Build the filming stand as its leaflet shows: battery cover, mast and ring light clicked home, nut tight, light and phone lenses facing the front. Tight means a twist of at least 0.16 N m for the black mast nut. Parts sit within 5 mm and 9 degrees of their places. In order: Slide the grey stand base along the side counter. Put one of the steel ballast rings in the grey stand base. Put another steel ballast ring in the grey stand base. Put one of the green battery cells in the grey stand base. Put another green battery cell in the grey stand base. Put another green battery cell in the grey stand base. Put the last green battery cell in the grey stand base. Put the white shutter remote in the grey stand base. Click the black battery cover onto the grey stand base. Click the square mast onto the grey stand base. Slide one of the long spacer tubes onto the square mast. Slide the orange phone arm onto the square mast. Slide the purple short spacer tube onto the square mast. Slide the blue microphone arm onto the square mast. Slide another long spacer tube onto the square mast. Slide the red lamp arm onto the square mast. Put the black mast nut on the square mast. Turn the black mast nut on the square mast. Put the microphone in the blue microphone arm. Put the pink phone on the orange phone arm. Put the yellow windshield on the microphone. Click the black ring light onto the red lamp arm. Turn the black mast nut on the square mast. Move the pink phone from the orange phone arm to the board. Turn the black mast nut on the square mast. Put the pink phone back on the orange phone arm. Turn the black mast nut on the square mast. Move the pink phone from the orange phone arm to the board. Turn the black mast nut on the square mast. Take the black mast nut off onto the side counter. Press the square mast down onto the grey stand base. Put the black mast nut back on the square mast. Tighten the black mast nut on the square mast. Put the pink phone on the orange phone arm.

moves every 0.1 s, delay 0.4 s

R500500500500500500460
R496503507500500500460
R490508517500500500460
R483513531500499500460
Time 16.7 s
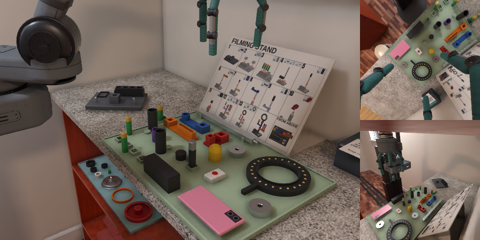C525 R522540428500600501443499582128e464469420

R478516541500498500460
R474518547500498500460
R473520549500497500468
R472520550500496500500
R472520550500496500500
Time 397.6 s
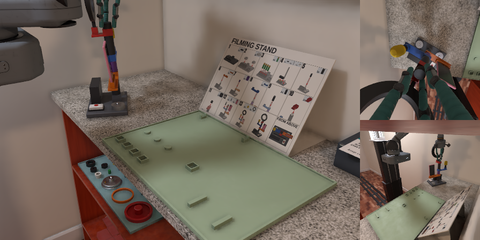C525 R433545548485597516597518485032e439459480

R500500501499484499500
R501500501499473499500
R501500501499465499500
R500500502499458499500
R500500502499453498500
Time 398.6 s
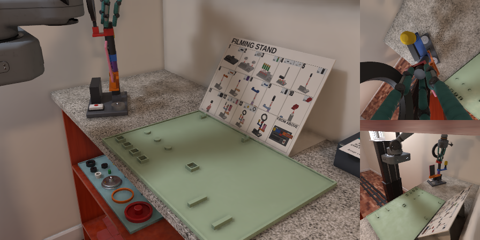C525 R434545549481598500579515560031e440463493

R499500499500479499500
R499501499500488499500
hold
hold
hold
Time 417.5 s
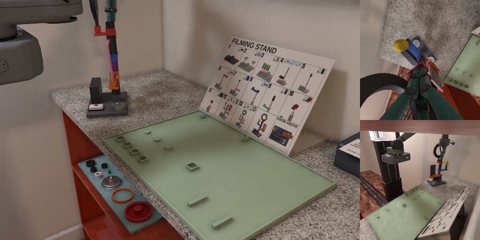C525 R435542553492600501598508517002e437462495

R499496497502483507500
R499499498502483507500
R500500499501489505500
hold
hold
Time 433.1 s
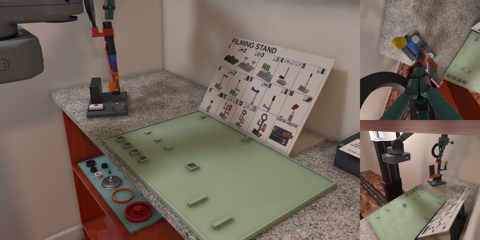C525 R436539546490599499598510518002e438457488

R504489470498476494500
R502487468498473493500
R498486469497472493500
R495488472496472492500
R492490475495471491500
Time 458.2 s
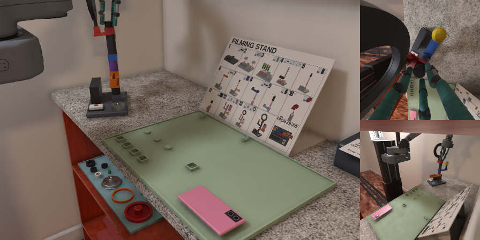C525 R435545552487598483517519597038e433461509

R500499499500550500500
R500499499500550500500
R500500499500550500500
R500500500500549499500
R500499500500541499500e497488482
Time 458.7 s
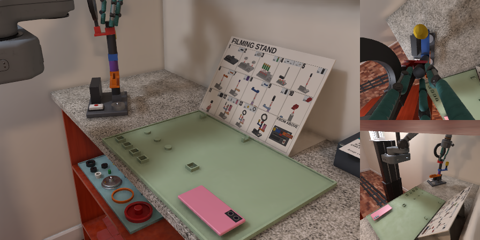C525 R435545552480598495576519562038e436456502

R499499500500531500485
R500500499500518500500
hold
hold
hold
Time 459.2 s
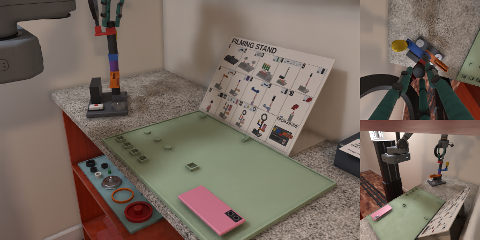C525 R435545552483598511598518489038e435449492

hold
R500500500501499501500
R500500500501492501500
R500500501500483501500
R500500501500474501500
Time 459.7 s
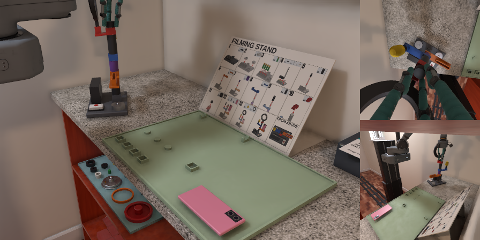C525 R435545552484598511597518483033e434448492

R500500501501466501500
R499500501501459501500
R499500501500454502500
R499500501500452502500
R499500501500453501500
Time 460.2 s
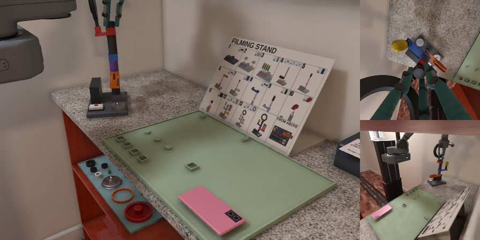C525 R435545552481598504596518520033e436452495

R498500500500456501500
R499500500500461501500
R499500500499470501500
R499500499499479501500
R499500499499489501500
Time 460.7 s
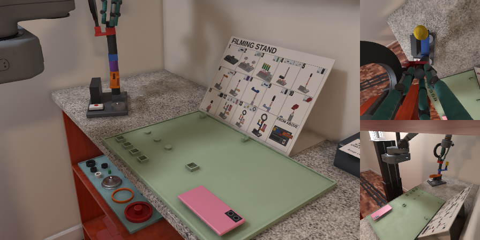C525 R435545553484598488548518586032e434459505

hold
hold
R500500499499500501500
hold
R499500499499500501510
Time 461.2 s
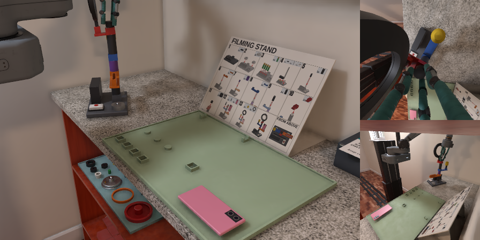C525 R435545553488598483517518597032e432461509

R499500499499500501506
hold
hold
R501500500500507500500
R500500499500518500500
R501500499500531500500
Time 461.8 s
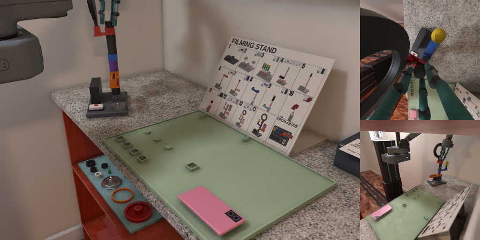C525 R435545553487598483516519597039e432462509

R501500499500542500500
R501500499501548499500
R500500499501550499500
R499499499500550500500
R500499499500550500500
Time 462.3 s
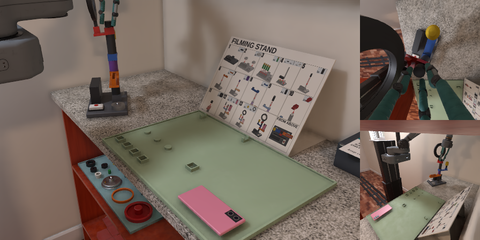C525 R435545553482598488548520585039e435459505

R500499500500546500500
R500499500500537500500e497490484
R500500500500524500484
R500500499500511500500
R500500500
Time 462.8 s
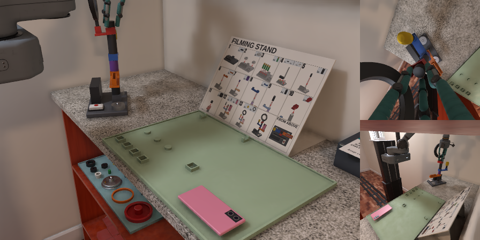C525 R435545552481598508598519505039e435450494

hold
hold
hold
R500500500500496500500
R500500500500488500500
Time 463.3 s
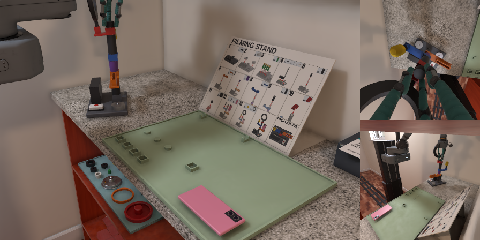C525 R435545552483598512597518483033e435448491

R500500500500479501500
R500500500500470501500
R500500501500462501500
R499500501500456501500
R499500501500453501500
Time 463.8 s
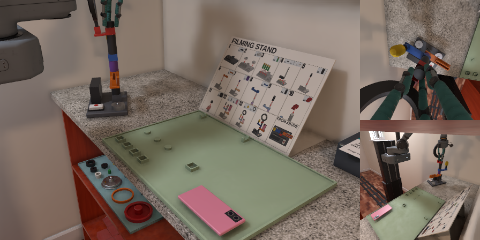C525 R435545552483598509598518496032e435450493

R499500501500452501500
R499500500500454501500
R499500500500458501500
R499500499500466501500
R499500499500474501500
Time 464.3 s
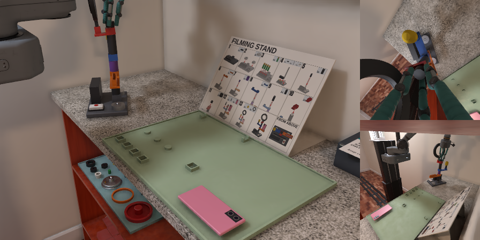C525 R435545552480598494573519565032e436458503

R500500499500483501510
R500500500499493500506
hold
hold
R500500499500507501500
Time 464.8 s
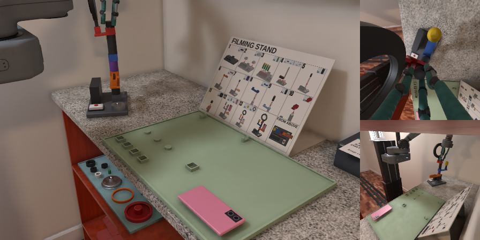C525 R435545552487598483517519597033e433461508

R500500499501519500500
R501500499501531500500
R501500499500542500500
R501500500500548500500
R500500500500550500500
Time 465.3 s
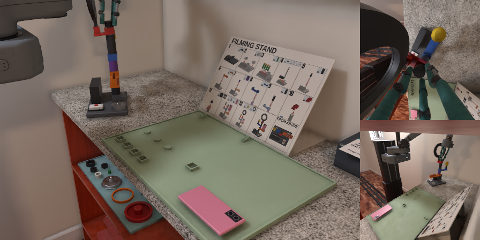C525 R435545553486598484528519594038e433461508

R499499499501550500500
R500499499501550499500e501484476
R500499499500546499500
R500499499500538500500
R500500500500525501485
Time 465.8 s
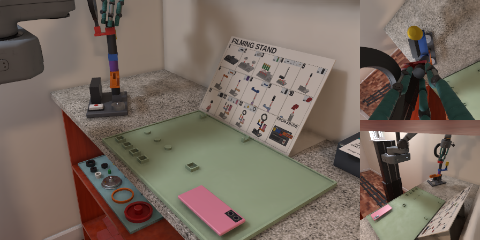C525 R435545552479598499586519547038e436453498

R500500501500511500500
hold
hold
hold
hold
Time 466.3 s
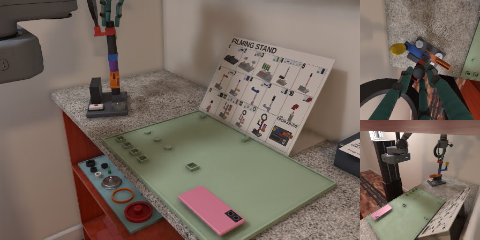C525 R435545552483598512597518483035e435448491

R500500500500496500500
R500500500500488501500
R500500500499478501500
R500500500499470501500
R500500500499462501500
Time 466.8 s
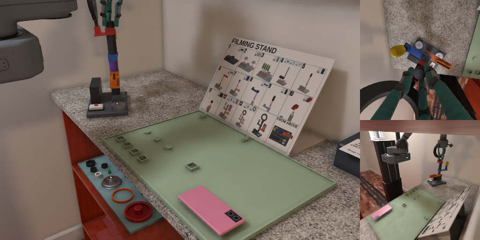C525 R435545552484598512597518484032e435448491

R499500500499456500500
R499500500500453500500
R499500500500452501500
R500500500499454501500
R500500500499459500500
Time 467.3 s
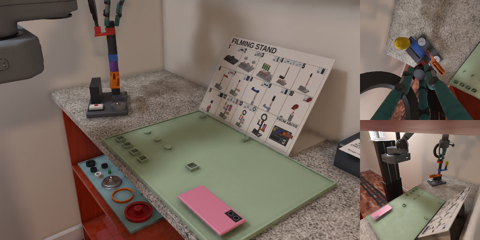C525 R435545552479598502592519536032e437454498

R499500499500466500500
R500500499500474500500
R500500499500483500500
hold
hold
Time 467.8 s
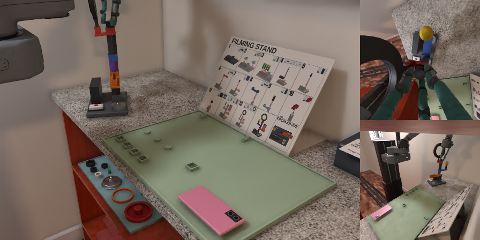C525 R435544553485598485531519593032e434461507

hold
R500500500499500500510
R500500500499500500507
hold
hold
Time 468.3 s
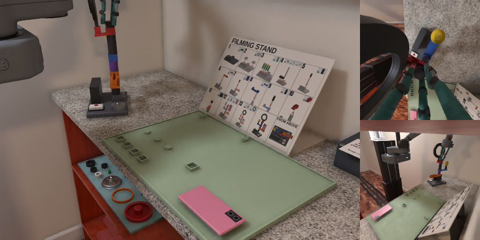C525 R435544553487598483516519597032e433461508

R500500500500507500500
R500500500500518500500
R501500499500531499500
R501500499501542499500
R501500499501548500500
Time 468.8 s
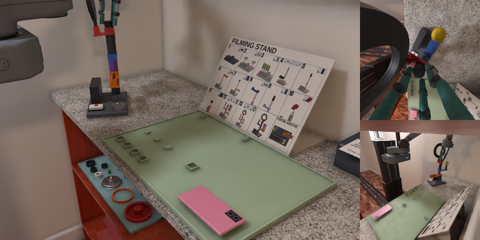C525 R435545553486598483520519596039e433462509

R501499499500550500500
R500499499500550500500
R499500500500550500500
R500500499500546500500e498486479
R500499499500538500500
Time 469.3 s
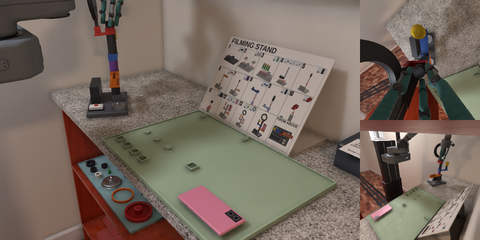C525 R435545552479598497581519555039e436455500

R500499500500525500484
R500500501500511500500
hold
hold
hold
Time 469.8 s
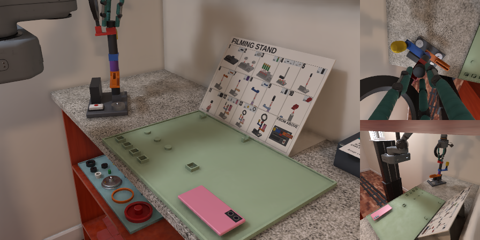C525 R435544552483598512597519485037e435449491

hold
R500500500500495500500
R500500500500487500500
R500500500500475500500
R500500500499464500500
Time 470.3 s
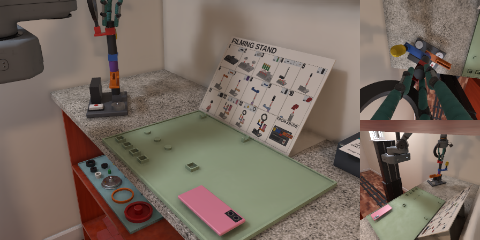C525 R435545552483598512597519483031e435448491

R500500501499455500500
R500500501500449500500
R500500500500452500500
R500501500500462500500
R500501500500476500500
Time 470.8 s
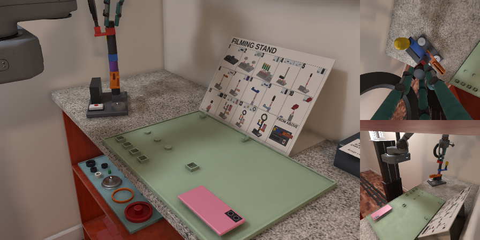C525 R435544552479598502592519535031e437453497

R500501500500490500500
hold
hold
R501497499
R502493498500501500500
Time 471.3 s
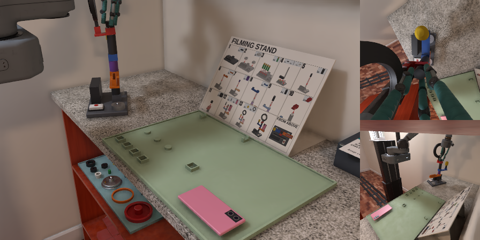C525 R435544552482598490557519580031e435459504

R501490498500507500500
R500489498500513500500
R500491498500514500500
R500493499500511500500
R500497500499503500500
R500501500499497500500
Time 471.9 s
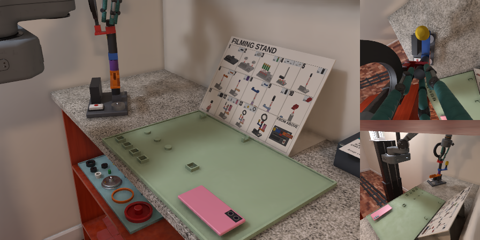C525 R435542552481598492563519576031e436456502

R500506499499496500500
R500508499
R500508498
R500507498500501500500
R500506499500504500500
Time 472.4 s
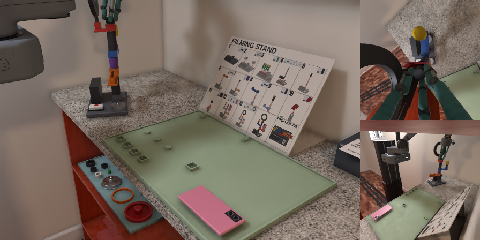C525 R435542552480598494569518570031e436456501

R500509499499509500500
R500511500499514500500
R501513500499518501500
R501514499499521501500
R501515498498521500500
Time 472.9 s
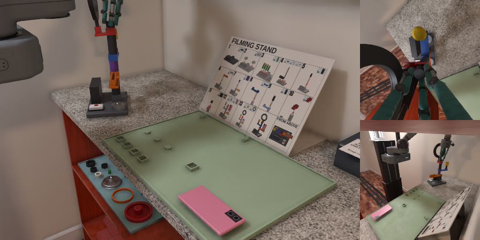C525 R435544552480598495572518567031e436456501

R500515499498517500500e503502496
R500515500497513500500
R501515500497507501500
hold
hold
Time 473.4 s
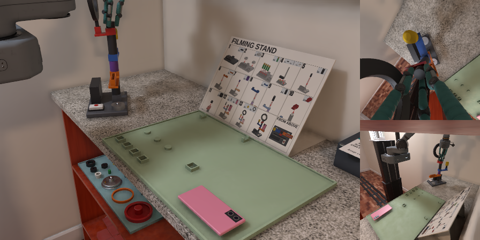C525 R435545552480598504591518537031e437453496

R500515499498500500500
hold
hold
hold
R500510500
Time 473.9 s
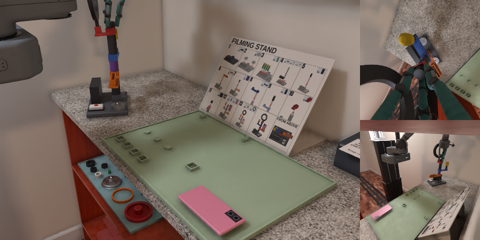C525 R435545552479598505593518531031e438453496

R500506500
R500503499
R500499499
R500497498
R500495498
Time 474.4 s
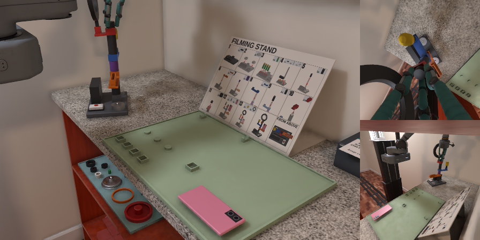C525 R435545552479598504593518531031e437453496

R500495498
R499495499
hold
hold
hold
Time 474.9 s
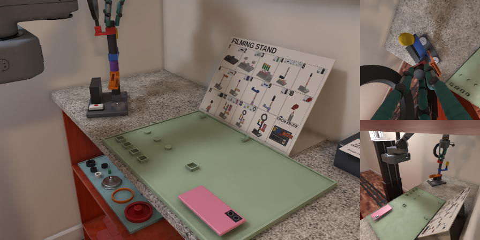C525 R436544552480598504593518531031e437453495

hold
hold
R499498497
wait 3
R500494499
R500490499
